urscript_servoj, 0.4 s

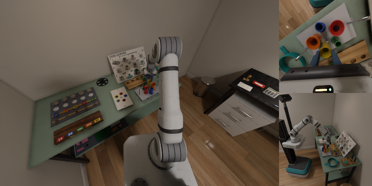R joints 5 42 90 0 49 -2, 654 -49 122, -1 0 -100, 4 100 0, 37. Torso joints 521. Base. Camera 0 139 747, 63 -9 -77, -14 -99 0
servoj([0.0817, 0.7327, 1.5659, -0.0023, 0.8476, -0.0436])
rq_move(169)
set_torso([0.521])
set_base([0.000, 0.000, 0.0000])

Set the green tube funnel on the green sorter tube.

servoj([0.0815, 0.7251, 1.5607, -0.0030, 0.8594, -0.0605])
rq_move(127)
